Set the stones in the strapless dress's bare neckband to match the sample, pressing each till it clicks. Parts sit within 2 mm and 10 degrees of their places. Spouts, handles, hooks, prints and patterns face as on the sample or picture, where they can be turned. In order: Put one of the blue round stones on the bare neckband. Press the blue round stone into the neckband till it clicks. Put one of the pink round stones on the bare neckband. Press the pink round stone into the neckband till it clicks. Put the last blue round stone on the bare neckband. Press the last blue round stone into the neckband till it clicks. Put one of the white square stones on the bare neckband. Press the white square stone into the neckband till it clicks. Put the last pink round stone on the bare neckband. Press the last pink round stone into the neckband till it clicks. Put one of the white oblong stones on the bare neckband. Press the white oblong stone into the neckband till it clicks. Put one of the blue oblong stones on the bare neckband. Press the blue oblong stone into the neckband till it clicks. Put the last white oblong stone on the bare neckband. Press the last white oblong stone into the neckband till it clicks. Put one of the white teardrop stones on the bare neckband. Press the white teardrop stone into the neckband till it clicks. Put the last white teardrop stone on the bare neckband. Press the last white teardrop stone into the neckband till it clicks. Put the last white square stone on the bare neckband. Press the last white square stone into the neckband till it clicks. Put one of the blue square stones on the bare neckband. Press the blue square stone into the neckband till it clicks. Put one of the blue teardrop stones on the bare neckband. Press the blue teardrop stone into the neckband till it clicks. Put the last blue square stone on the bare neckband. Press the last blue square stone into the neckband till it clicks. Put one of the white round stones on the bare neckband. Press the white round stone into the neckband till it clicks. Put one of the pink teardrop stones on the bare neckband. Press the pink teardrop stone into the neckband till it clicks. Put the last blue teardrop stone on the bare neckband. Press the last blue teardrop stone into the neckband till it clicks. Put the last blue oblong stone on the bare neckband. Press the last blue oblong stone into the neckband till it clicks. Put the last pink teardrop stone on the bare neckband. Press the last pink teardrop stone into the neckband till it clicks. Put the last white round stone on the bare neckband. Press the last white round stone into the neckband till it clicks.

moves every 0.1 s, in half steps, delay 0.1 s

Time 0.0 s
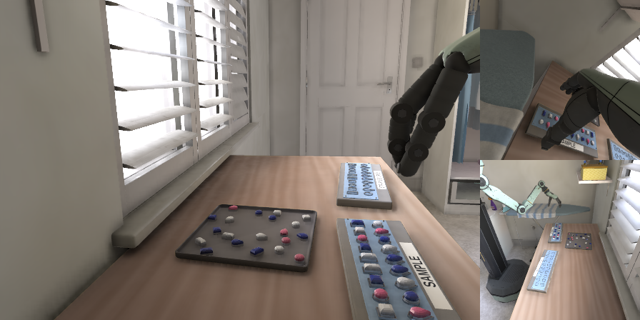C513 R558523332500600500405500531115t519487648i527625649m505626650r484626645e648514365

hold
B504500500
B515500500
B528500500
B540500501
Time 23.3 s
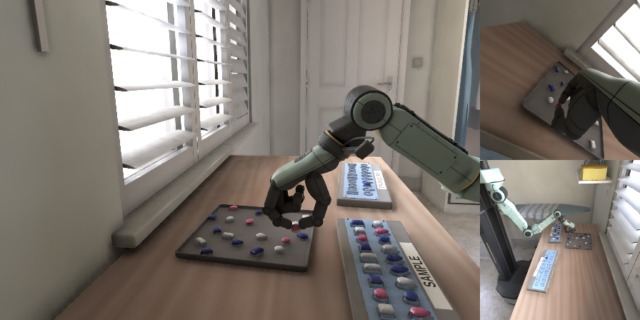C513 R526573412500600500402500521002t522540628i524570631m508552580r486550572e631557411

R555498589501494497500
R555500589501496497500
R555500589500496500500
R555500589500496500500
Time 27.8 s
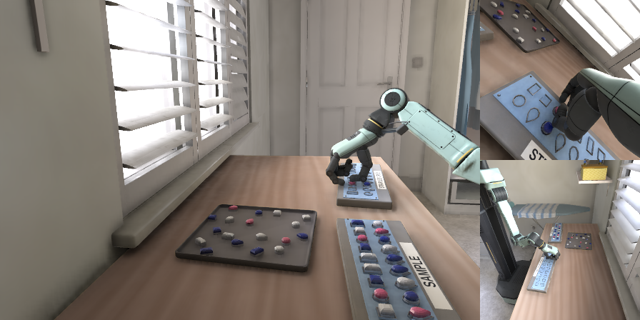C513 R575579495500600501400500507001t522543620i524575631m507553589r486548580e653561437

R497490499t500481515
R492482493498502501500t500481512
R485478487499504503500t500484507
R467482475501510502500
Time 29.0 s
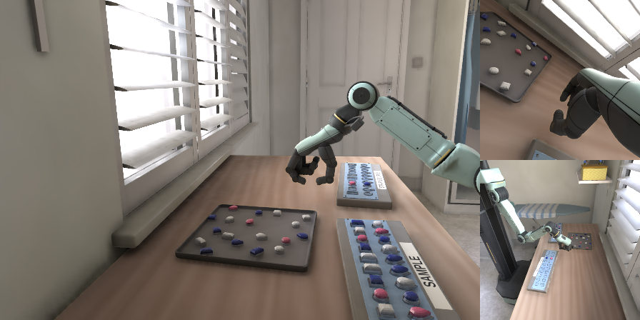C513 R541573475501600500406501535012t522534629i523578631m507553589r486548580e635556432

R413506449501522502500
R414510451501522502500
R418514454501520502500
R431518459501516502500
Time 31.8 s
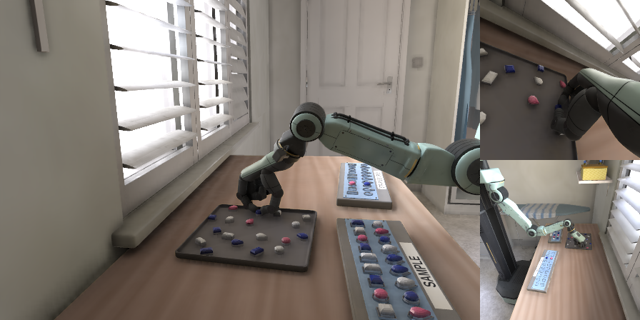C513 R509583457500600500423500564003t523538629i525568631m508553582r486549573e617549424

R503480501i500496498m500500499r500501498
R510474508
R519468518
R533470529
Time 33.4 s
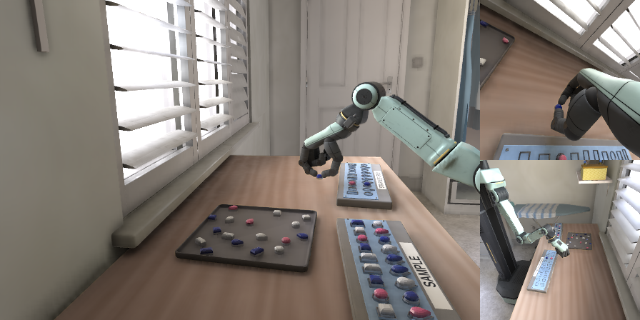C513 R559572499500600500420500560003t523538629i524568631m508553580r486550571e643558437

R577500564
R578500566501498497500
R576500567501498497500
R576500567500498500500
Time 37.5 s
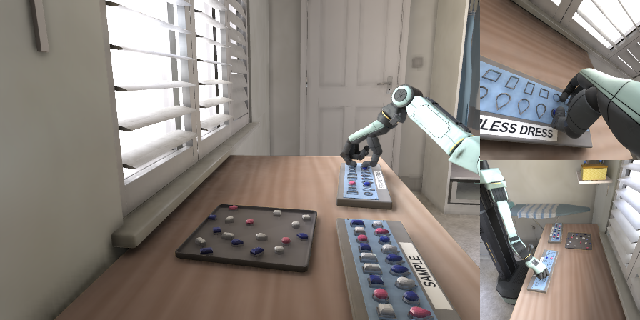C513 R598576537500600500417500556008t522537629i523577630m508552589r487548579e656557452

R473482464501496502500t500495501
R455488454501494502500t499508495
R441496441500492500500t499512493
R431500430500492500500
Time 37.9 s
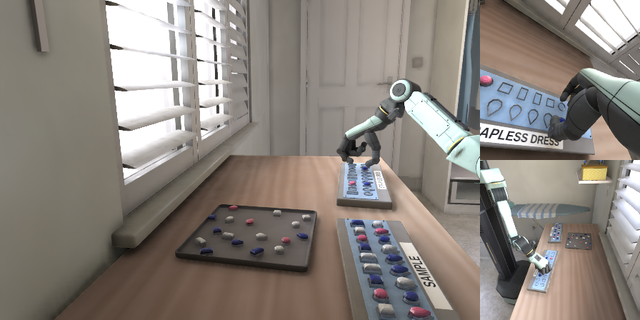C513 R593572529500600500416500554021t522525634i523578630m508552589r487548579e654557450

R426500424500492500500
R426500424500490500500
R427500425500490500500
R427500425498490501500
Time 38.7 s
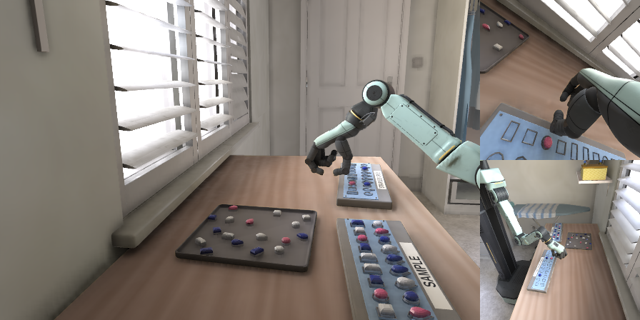C513 R558572494501600500409500541012t522534629i523578631m508552589r487548579e643558437

R427502425498490501500
R427502425498490501500
R427502425499492503500
R428506427501492502500
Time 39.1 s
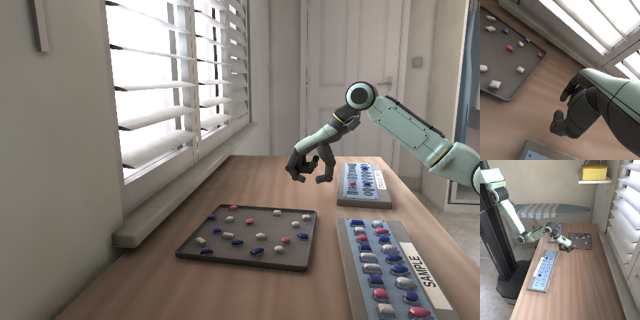C513 R544573480501600500406501535012t522534629i523578631m508552589r487548579e638557434

R430510428500490500500
R432514432498490501500
R443520442499494503500
R456522456501496502500
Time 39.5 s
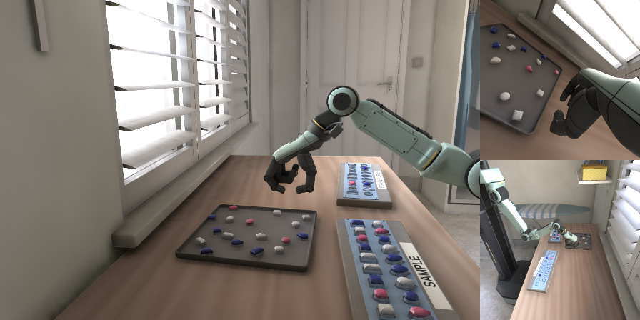C513 R527575462501600500404501528012t522534629i523578631m508552589r487548579e629554429

R471528469500496500500
R482528480
R491518491499498503500
hold
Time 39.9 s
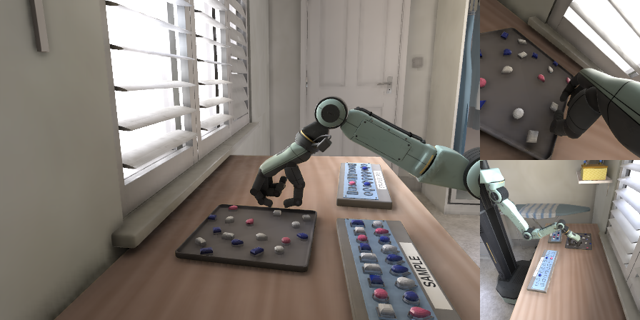C513 R521581456501600501403501526012t522534629i523578631m508552589r487548579e627554428

hold
hold
R497508499t500498500i500498500
R497514497t500501500i500495500
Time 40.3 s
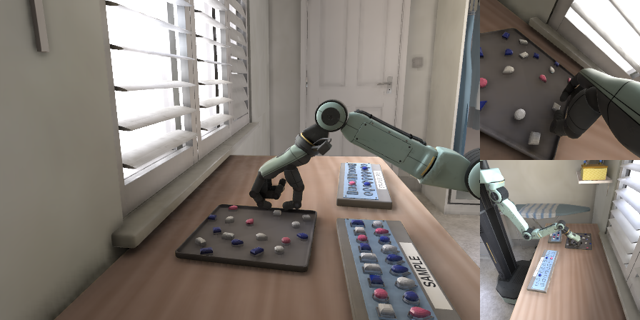C513 R521581456500600500403500525012t522534629i523578631m508552589r487548579e628554428

R497512497
R499508498t501504500i501495500
Rt500504500i500495500
Rt500504500i500495500
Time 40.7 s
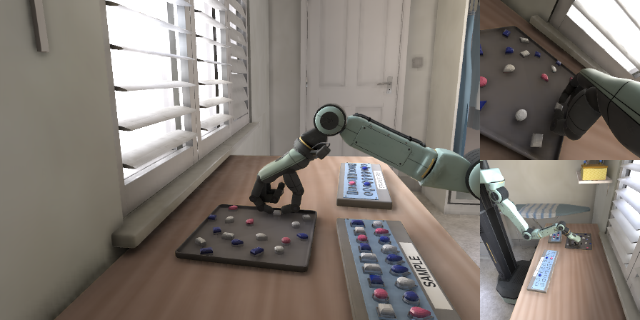C513 R520584456500600500403500525008t522535629i524573631m508552589r487548579e628554427

Rt500503500i501495500
Rt500503500i501495500
Rt500499499i500498499
R500502500t500501498i500497498m500500497r500500497
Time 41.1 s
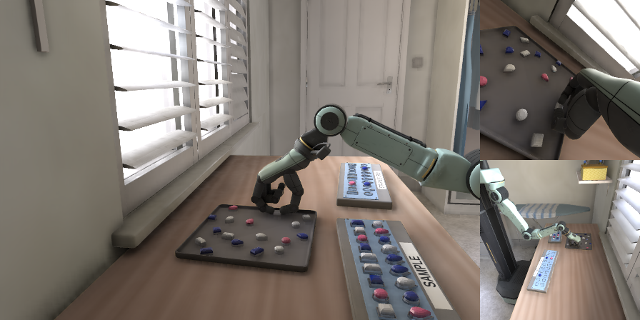C513 R520584456500600500403500525003t522538630i524569632m508552589r487548579e628554427

Rm500499496r500500496
R500500500t501505498i501496498
R500494500m500500496r500500497
R500486500m500500496r500500497
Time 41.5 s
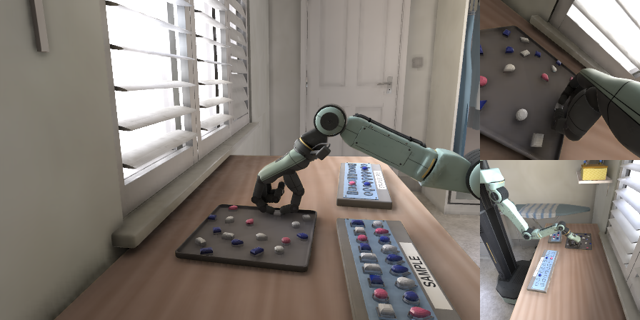C513 R520584455500600500403500525003t522538629i524568631m508551586r487548576e628554427

R500482500t500504499r500501497
R501480502m500501497
R510474507
R521466512500502500500m500501498r500501498
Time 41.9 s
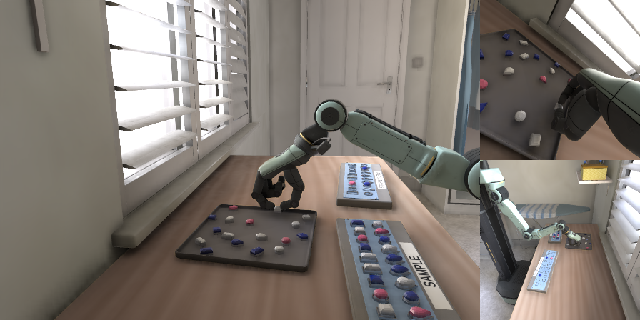C513 R521580456500600500403500525003t522538629i525568631m508552581r486549573e627554428

R538468520
R555476530500502500500
R573486540499504498500
R582490546499504498500
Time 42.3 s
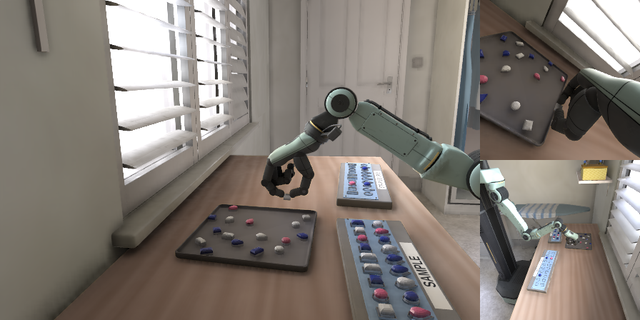C513 R530573461499600500404499527004t522538629i525568631m508553580r486550571e633556429

R588496548
R590500549499504498500
R590500549
R588500550499504498500
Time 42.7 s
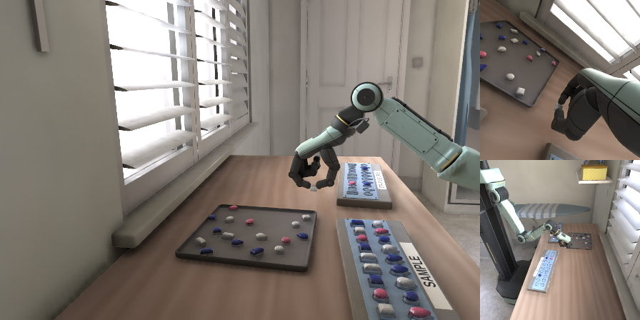C513 R550572472499600500405499530004t522538629i525568631m508553580r486550571e645560430

R586502549502504499500
R582502546501504497500
R570504539
R553508531499502498500
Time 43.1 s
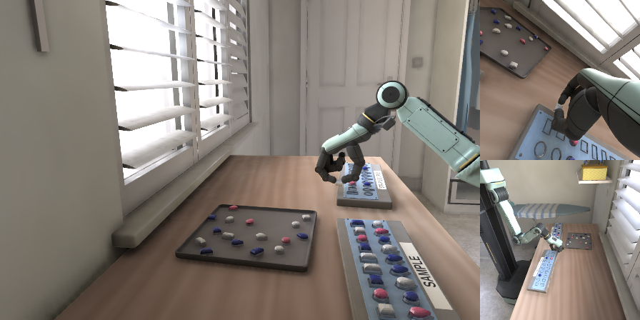C513 R568572482500600500405499532004t522538629i525568631m508553580r486550571e654562430

R538516520
R524518513
R512512508
R503506501
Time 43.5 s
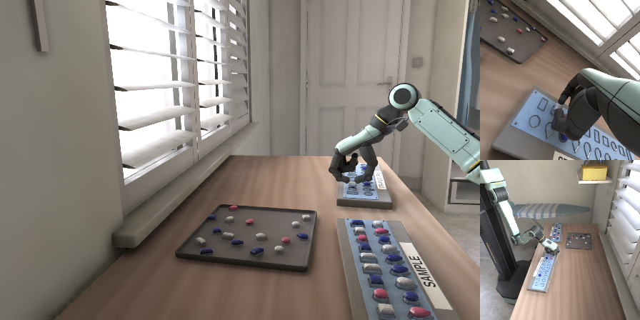C513 R575575486500600500406500533004t522538629i525568631m508553580r486550571e657563429

R500502500502502499500
hold
R500498500500500500500
hold
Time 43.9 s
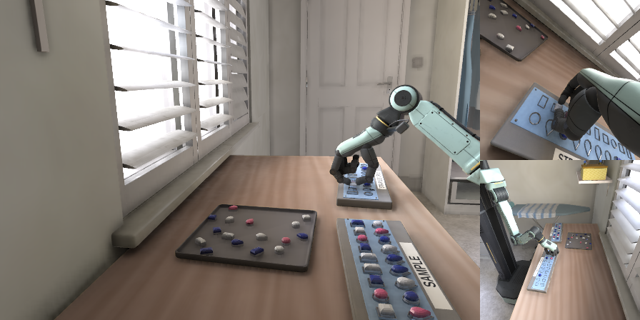C513 R576576486500600500406500534004t522538629i525568631m508553580r486550571e657563428

R498502501t501503499i500497499
R498510501t500501500i500499500
R499516498t500499500i500501500
hold
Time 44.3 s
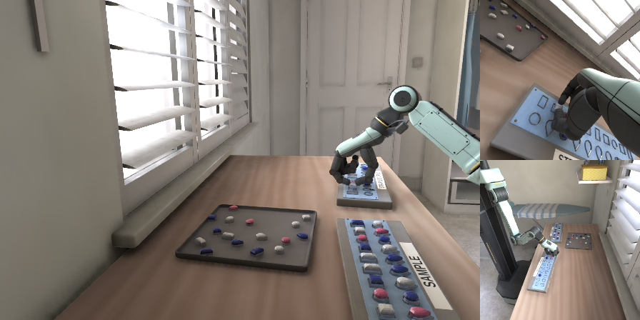C513 R575577486500600500406500533004t522537629i524568631m508553580r486550571e658563428

R500498500t500498500i500501500
R500488500t500498500i500502500
R502482499i500503500m500500502r500500501
R502488499t500501500i499504500m500499505r500499505
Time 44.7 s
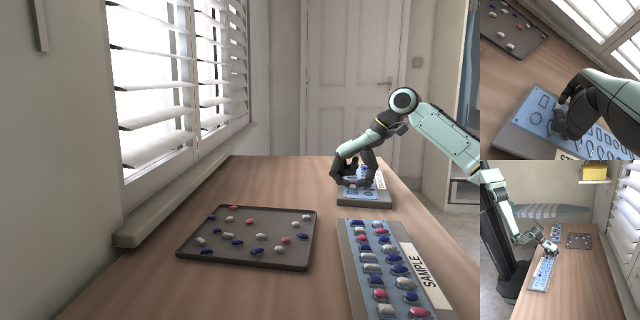C513 R575577486500600500406500533006t522536629i525570631m508553580r486550571e657563428

Rt500503500m500500507r500499506
Rm500500506r500499506
Rm499500504r500499504
R498500501t500501500r500499503
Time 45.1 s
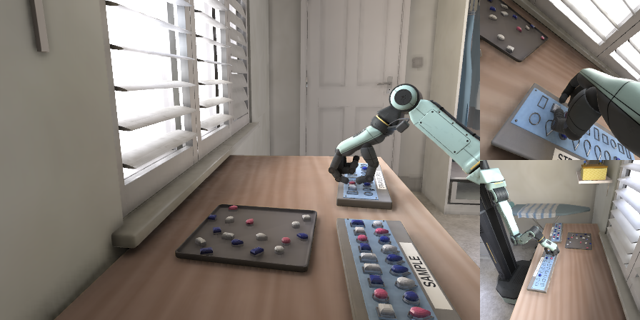C513 R576575486500600500406500533006t522538629i524574631m508552587r487549577e657563428

R486502504m500500502
R476506506r500500501
R483520506
R496534502
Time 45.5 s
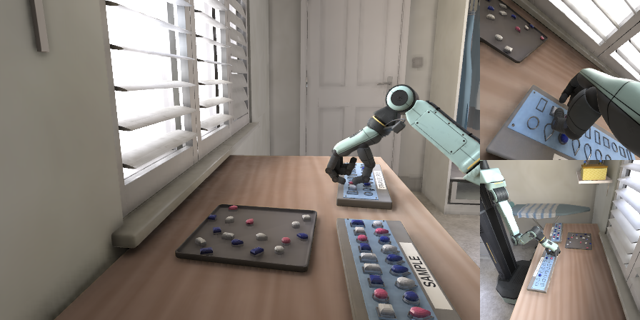C513 R572576487500600500406500533005t522539629i524574631m508552589r487548580e655563430

R505544498t500500501
R507552497
R504550498t501496505
R500546500t501494509
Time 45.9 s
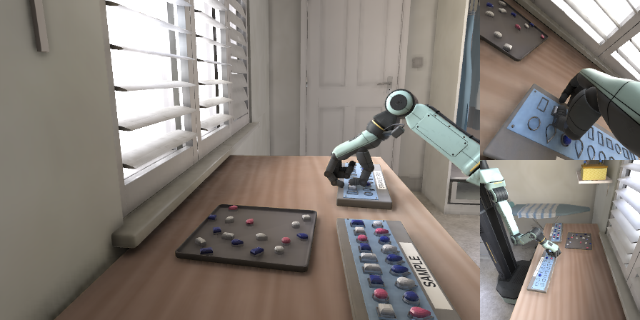C513 R573579487499600501406499533000t521544620i524574631m508552589r487548580e657563428

R498544501t501492511
Rt501491513
R498540501t502486515i500503500
R498514501t502482515i500504499
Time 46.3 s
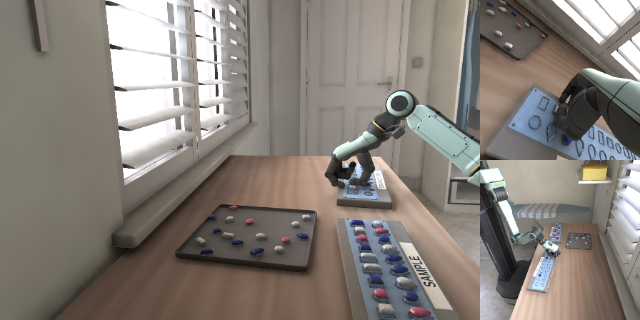C513 R573579487500600501406499533000t522544620i524574631m508552589r487548580e657563428

R499490498t502480515
R494482487t501480512
R491478475501498502500t501483507
R478482462501496502500
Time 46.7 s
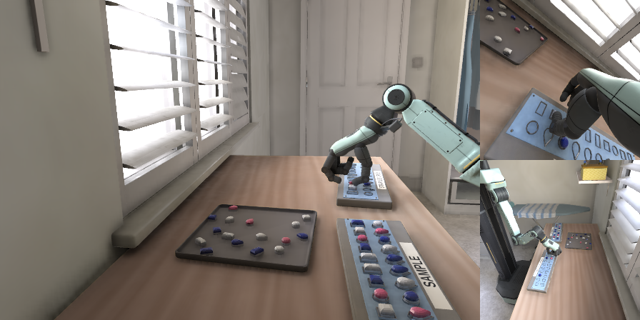C513 R571574485500600500406500533021t523525636i524578630m508552590r487548580e654563430

R464488448500496500500t499506495
R449494435500494500500t499511493
R441498423498492501500t499511494
R440500420498492501500
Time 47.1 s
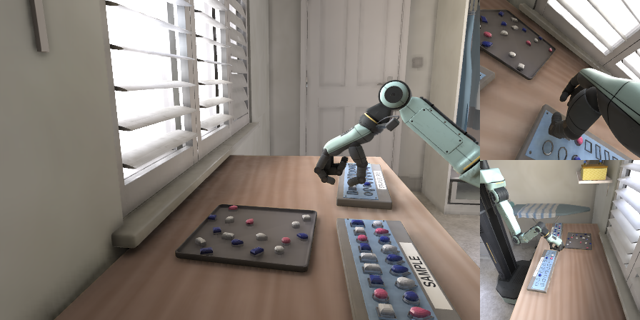C513 R563572473500600500404500529015t523531631i524578630m508552590r487548580e652563428

R439500418501492502500
R439500418501492502500
R437500419498492501500
R438500421498494501500
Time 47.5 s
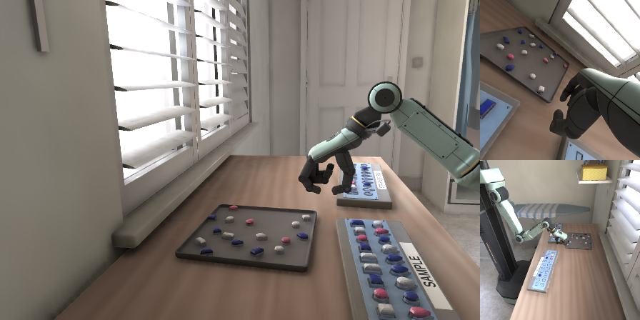C513 R547572453501600500403500523011t523534629i524578630m508552590r487548580e645561424

R440502420498494501500
R439502418499492503500
R440506420501492502500
R441510422500492500500
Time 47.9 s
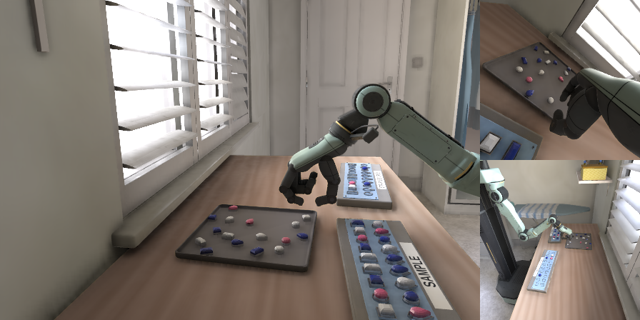C513 R535573437500600500402500518011t523534629i524578630m508552590r487548580e639560421

R445514426498492501500
R454518437499494503500
R463524451499496503500
R474528468
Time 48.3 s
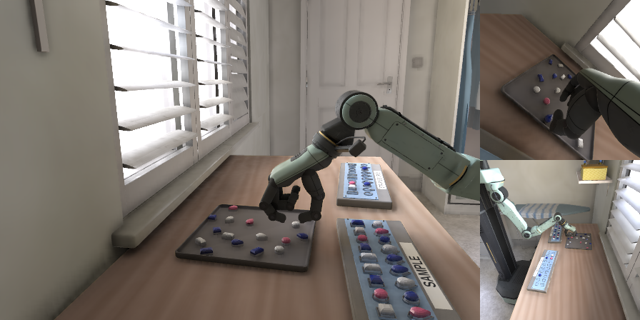C513 R523577420501600501401500513011t523534629i524578630m508552590r487548580e631557416

R485530481498498501500
R494518492
R499506498
R500500500501500502500
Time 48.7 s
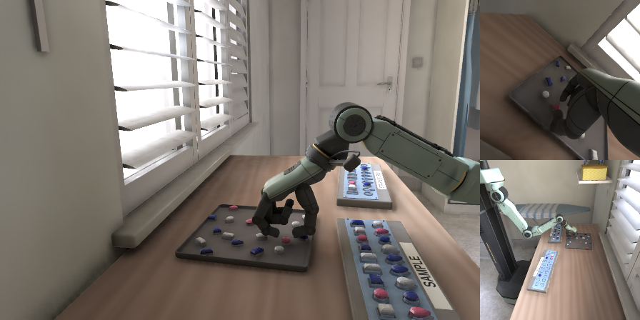C513 R521581418500600500401500512011t523534629i524578630m508552590r487548580e631557415

hold
R501502502500502500500i500499500
R499506498500510500500t500503499i500496500
R497512497500516500500
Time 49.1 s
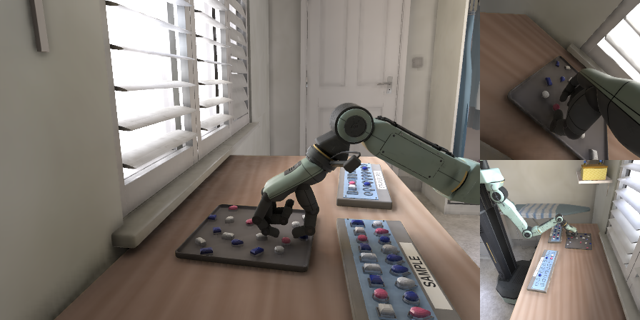C513 R521582418500600500401500514011t523535629i524577630m508552590r487548580e631557415

R498512496500512500500t499504500i500496501
R499508498t500503500i501496500
Ri501495500
Rt500499500i500495500
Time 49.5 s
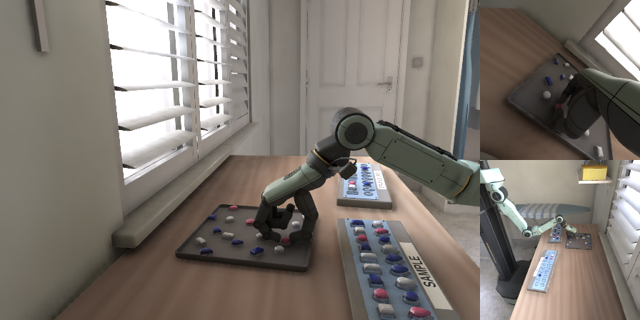C513 R521584417500600500402500521003t522539629i524571630m508552590r487548580e631557414

R500500500t500497500i500495500
Rt500500499i500499499m500500499r500500499
Rt500503498m500500496r500500497
Rr500500496
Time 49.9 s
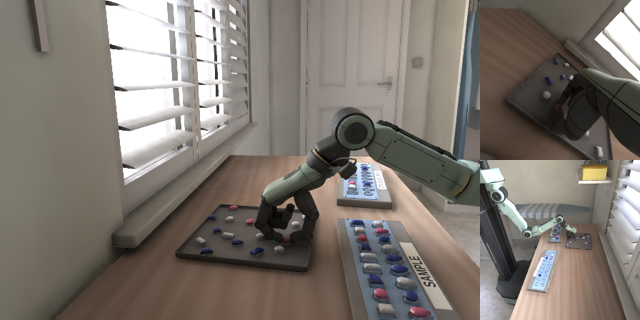C513 R521584417500600500402500521004t522537628i524569630m508552589r487548579e631557414

Rt500504499i500498499m500500496
Rm500500496r500500497
R500494500m500500496r500500497
R500486500m500500496r500501497
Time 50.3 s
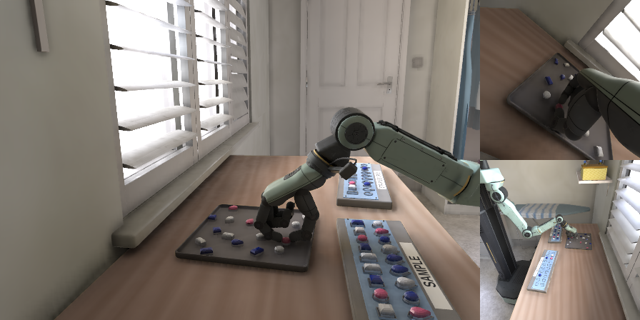C513 R521584417500600500402500521003t522539628i524570630m508553583r487548575e631557414

R500482500i501496499
R501482502r500501498
R505474511
R512466521
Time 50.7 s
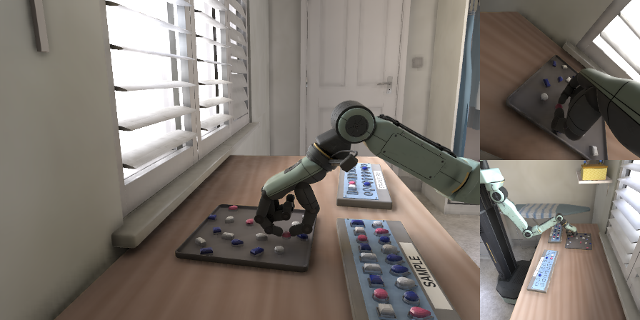C513 R521579418500600500402500521003t522539628i525569631m508553580r487549572e630557414

R521468537
R530476552500498500500
R540484570500496500500
R548490582
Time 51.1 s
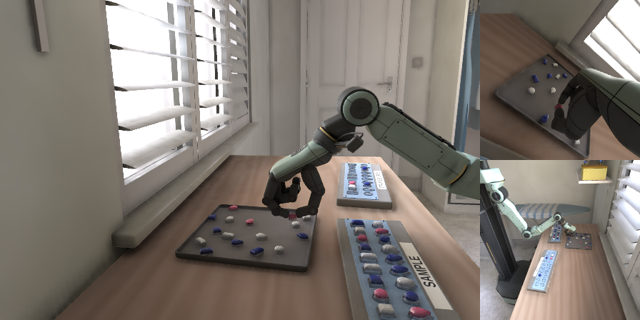C513 R526573427499600500402499520003t522539628i525569631m508553580r487550571e632557417

R552496586499498498500
R552500586499498498500
R549502585502496499500
R548500586
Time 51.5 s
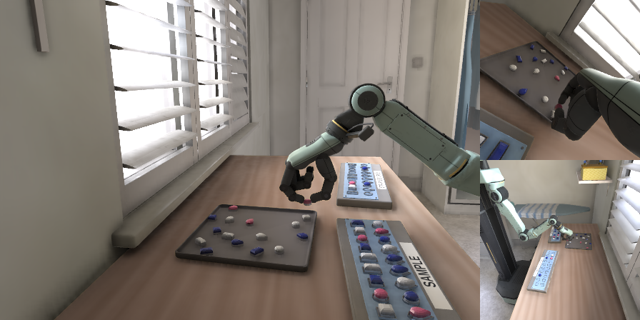C513 R538573446499600500402500518003t522539628i525569631m508553580r487550571e638559423

R550500587499498498500
R552500586499498498500
R549500585502498499500
R549500585502496499500
